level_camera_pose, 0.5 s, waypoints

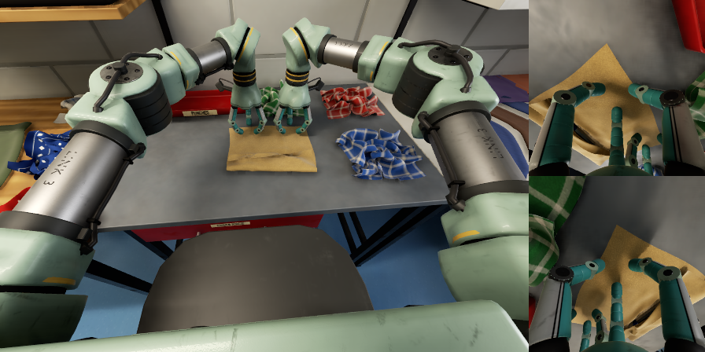R 85 405 524, 0 100 0, 1 0 -100, 40, tips 0 -28 146, 24 14 147, -24 14 147. L -51 405 522, 0 100 -1, -2 1 100, 39, tips 0 28 146, 24 -14 146, -24 -14 147. Base. Head -5 51. Camera 1208, 0 79 62, 100 0 0
R521601381500600500501500400040t500500500i500500500m500500500 L487601381500600499498501600039t500500500i500500500m500500500 B500500500 E500500

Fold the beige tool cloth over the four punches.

R521603381500600500501500400040m499500500 L487603380500600500498500600040i499500500
